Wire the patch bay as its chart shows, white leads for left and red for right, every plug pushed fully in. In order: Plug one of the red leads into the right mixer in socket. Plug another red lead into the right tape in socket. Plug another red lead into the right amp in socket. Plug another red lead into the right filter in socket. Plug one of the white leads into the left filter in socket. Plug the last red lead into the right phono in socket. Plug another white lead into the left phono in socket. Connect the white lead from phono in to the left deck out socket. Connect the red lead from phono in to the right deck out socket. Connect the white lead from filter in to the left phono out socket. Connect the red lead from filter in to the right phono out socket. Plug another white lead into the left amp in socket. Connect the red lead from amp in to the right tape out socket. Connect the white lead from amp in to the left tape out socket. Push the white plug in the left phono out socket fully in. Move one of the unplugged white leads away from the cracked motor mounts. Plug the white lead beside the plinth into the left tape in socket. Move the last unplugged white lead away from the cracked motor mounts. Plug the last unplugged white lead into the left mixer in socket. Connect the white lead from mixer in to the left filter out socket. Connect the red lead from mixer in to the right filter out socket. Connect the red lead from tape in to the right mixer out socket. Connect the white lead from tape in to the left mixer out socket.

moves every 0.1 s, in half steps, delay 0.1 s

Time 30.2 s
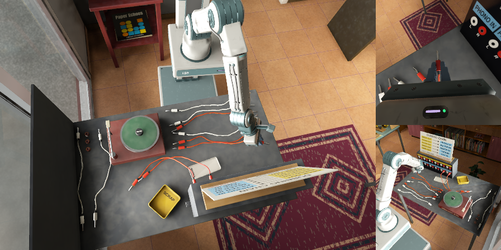C568 R590745328555582484472500404010e536637399

R465488473500536500500
R465490473500536500500
R465490473499536502500
R465490475501536502500
R466488477500536500500
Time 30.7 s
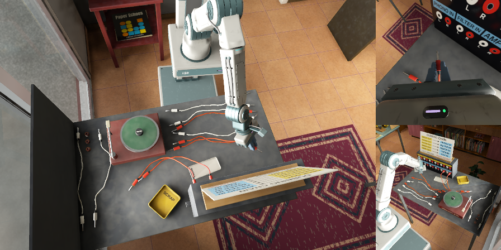C568 R580742321547582466442500419010e535634403

R464488475500536500500
R464490477500536500500
R467490479500536500500
R467490480500536500500
R467490480501536502500
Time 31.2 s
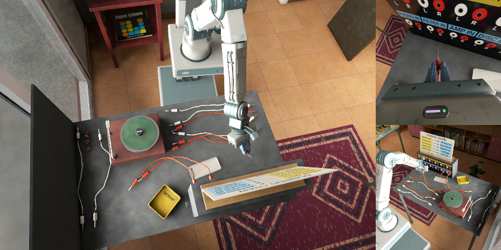C568 R570739314532582452416500445010e539632407

R471492479501536502500
R476496476500536500500
R481500470500532500500
R490506467498522501500
R501508466498512501500
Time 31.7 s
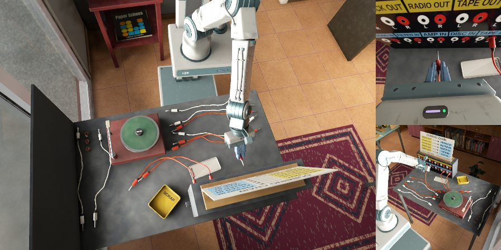C568 R564737309517582445404500471010e549634409

R502508479500506500500
hold
hold
hold
hold
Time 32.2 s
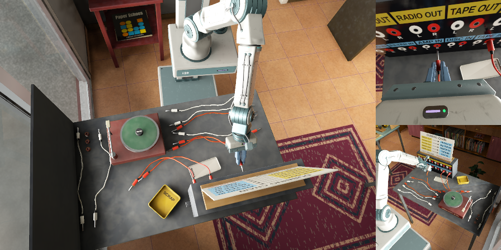C568 R564739304513582444403500477010e554637407

R503498489
R506496477e520514490
R507496473
R506498477
R502498487
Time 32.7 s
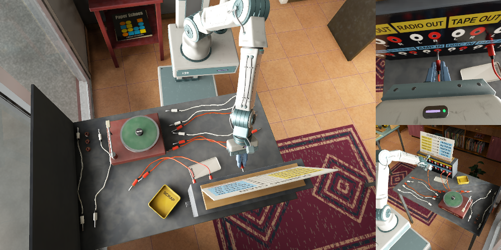C568 R565738300513582444403500477010e557639405

hold
hold
R502500491
R505500482
R507500475
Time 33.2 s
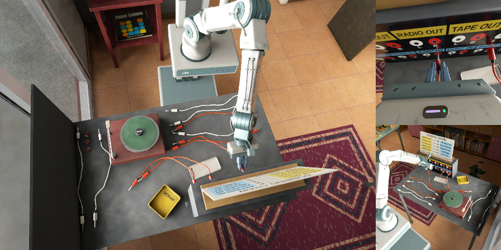C568 R566738298513582444403500477010e558640404

R507500473
R507500473
R509500468
R507500473
hold
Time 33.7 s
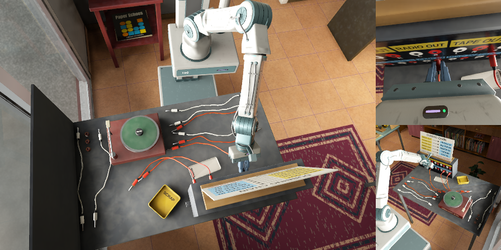C568 R566738294513583445403500477010e560644401

hold
R504500491
R502500499496498499510
R501500502498498499509
hold
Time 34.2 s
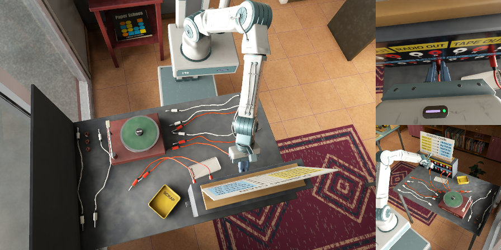C568 R566738294513582445403500477019e559643401

hold
R499496502
R498482513498496501500
R497468524498490501504
R499468534500478500500
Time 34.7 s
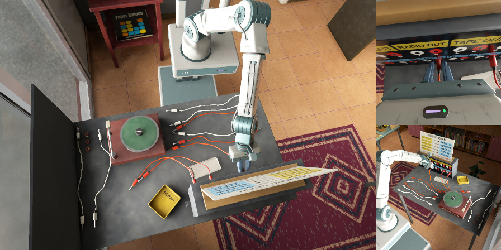C568 R567737295514582444403500475019e558641402

R506480536502468499500
R511490532500462500500
R515498531500462500500e456486500
R517504530500462500500e464492498
R518508532500462500500e467496495
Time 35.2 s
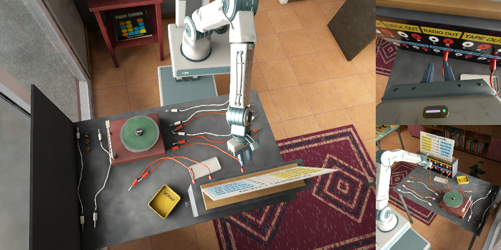C568 R568732304529582450414500450023e546634406

R516508533500462500500e471496494
R518508534500462500500e476498495
R519508536500462500500e479500494
R517508537500462500500e481502493
R517508537500462500500e485502492
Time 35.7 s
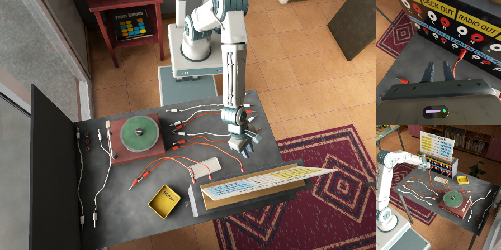C568 R573735313544582463436499423023e538633404

R517508537500462500500e490504493
R518508539502462499500
R518506539502462499500
R518506539500462500500
R518506541499462498500
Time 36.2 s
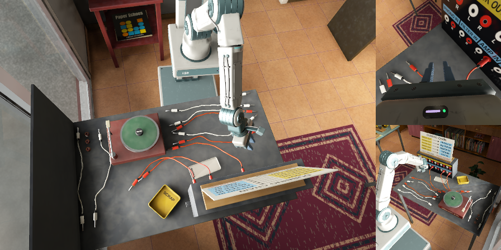C568 R578737323554582481467500406023e535634403

R516506541500462500500
R516506539500462500500
R518506539500462500500
R518506539500462500500
R515504537500462500500
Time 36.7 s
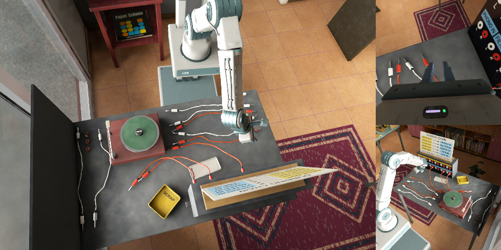C568 R583738334557582501502500400023e535636401

R515506535502462499500
R514508533502464499500
R513512530500466500500
R508514521500472500500
R503518512500480500500
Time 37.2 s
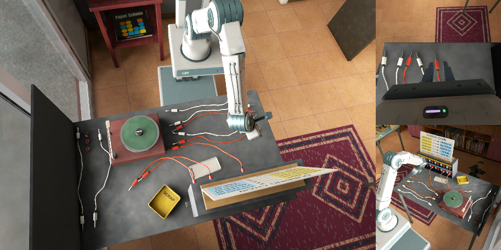C568 R587740343554582520535500406023e536638398

R501514504500490500500
hold
hold
hold
hold
R502516501500502500500e509504495
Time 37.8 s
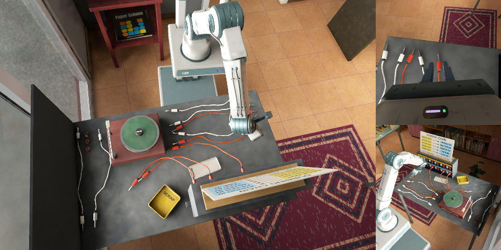C568 R587743344552582525544500410023e537640395

R503532503500504500500e510510491
R503544503500504500500
R502544501500504500500
R500536500
R500524500
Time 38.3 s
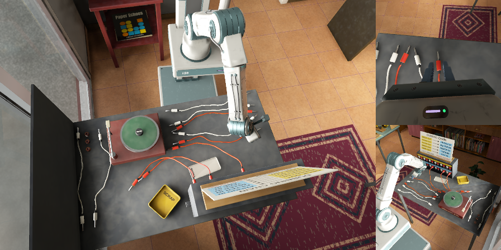C568 R588752345552582524541500409023e538643392

R500512500
R500508500
hold
hold
R500506500500500500477
hold
